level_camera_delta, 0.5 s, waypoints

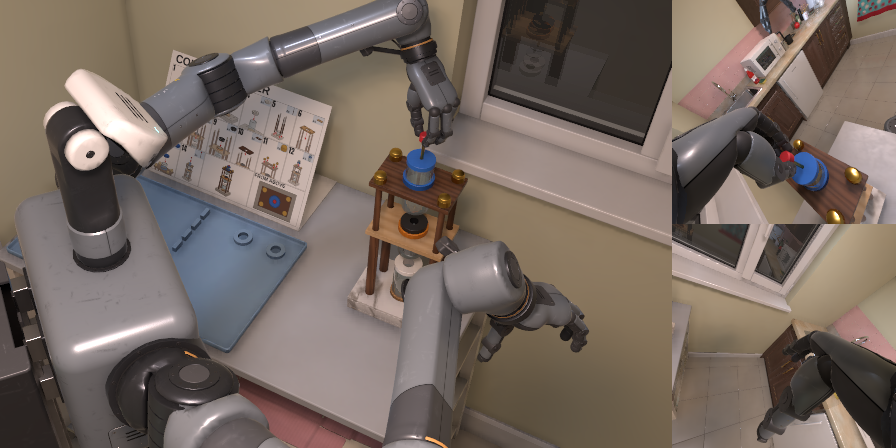R 285 980 733, 0 100 0, 92 0 40, 96, tips 17 -13 122, 29 106 123, 6 107 125, -18 107 121. L 194 1062 1245, 0 100 -2, -57 1 82, 12, tips 17 -31 123, 25 -60 124, 6 -59 125, -14 -43 56. Base. Camera 2315, 2 72 69, 100 -3 0

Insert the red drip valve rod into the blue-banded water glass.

R500500500 L500532499501500501488t502488496i499506498m500503499r500502501 B500500500
